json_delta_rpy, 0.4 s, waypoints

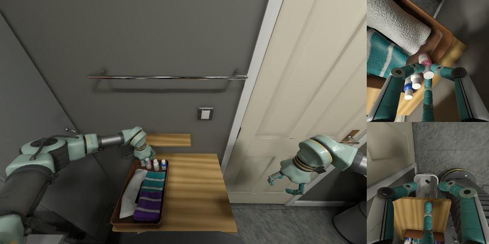R 397 -424 183, 9 0 -100, -86 51 -8, 51, tips 0 -34 147, 29 17 146, -29 17 147. L 588 221 92, 19 0 -98, 50 86 10, 18, tips 0 16 146, 14 -8 146, -17 -9 145. Base. Head 0 35. Camera 115 -1 708, 82 0 -58, 0 -100 0

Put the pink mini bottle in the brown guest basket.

{"right": {"position": {"x": 0.1, "y": -0.1, "z": 0.0}, "thumb": {"thumb_x": 0.0, "thumb_y": -0.2, "thumb_z": 0.0}, "index": {"index_x": 0.3, "index_y": 0.3, "index_z": 0.1}, "middle": {"middle_x": 0.1, "middle_y": 0.3, "middle_z": -0.2}}, "left": {"position": {"x": 0.6, "y": 0.2, "z": -8.4}, "grip": 0.02, "thumb": {"thumb_x": 0.0, "thumb_y": -5.5, "thumb_z": -2.2}, "index": {"index_x": -4.0, "index_y": 1.4, "index_z": -2.3}, "middle": {"middle_x": 6.9, "middle_y": 6.0, "middle_z": -3.3}}, "head": {"pan": -0.1, "tilt": 0.0}}
